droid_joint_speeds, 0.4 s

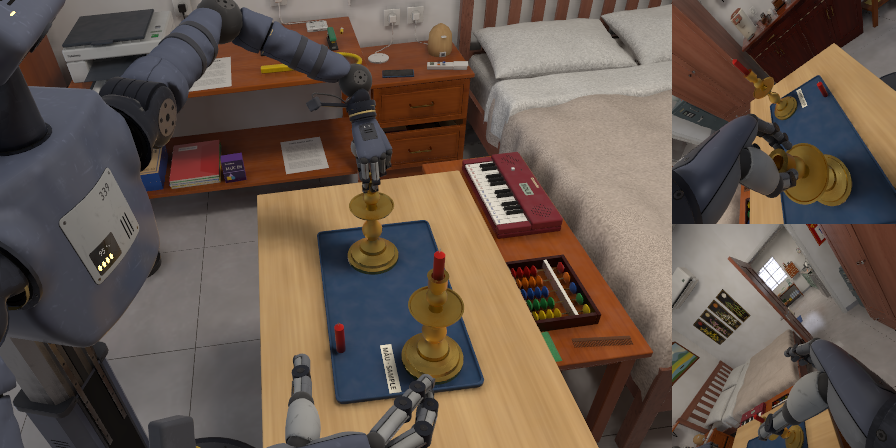R joints 28 35 11 115 -95 71 -118, 521 -210 556, 6 98 -18, 100 -6 -2, 96, tips 15 -12 123, 21 106 124, 4 106 125, -13 107 122, -28 104 102. L joints -5 97 -26 85 145 -55 -96, 388 516 243, 0 0 -100, -47 88 1, 29, tips 15 -26 124, 24 -68 125, 6 -71 126, -10 -40 66, -21 -39 60. Torso joints 862. Camera 592 -514 1005, -20 74 -64, 98 21 -6

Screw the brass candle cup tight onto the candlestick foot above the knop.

[-0.01, 0.00, 0.01, -0.02, 0.02, 0.00, -0.02, 0.00, 0.000, 0.000, 0.000, 0.000, 0.000, 0.000, 0.000, 0.000, 0.000, 0.000, 0.000, 0.000, 0.000, 0.000, 0.000, 0.87, -0.86, 0.23, -0.42, -1.28, -1.48, -0.37, 0.70, -0.001, 0.007, 0.001, 0.000, 0.016, 0.000, 0.000, -0.006, 0.000, 0.000, 0.000, 0.000, 0.000, 0.000, 0.000, 0.001]
